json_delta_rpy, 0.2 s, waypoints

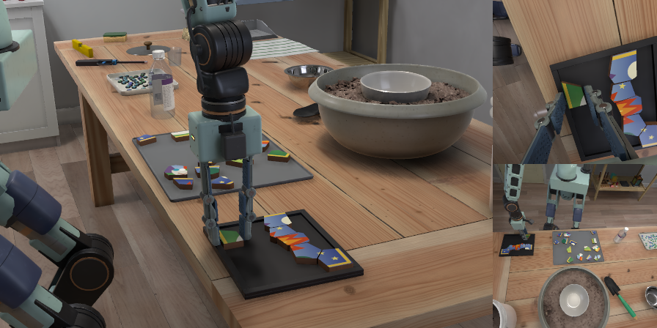R 426 -226 33, 0 0 -100, 98 21 0, 36. Base. Camera 359 -1178 510, 9 93 -37, 99 -11 -3

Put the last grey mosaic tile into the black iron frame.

{"arm": {"position": {"x": 0.0, "y": 0.0, "z": 3.5}, "grip": 0.33}}
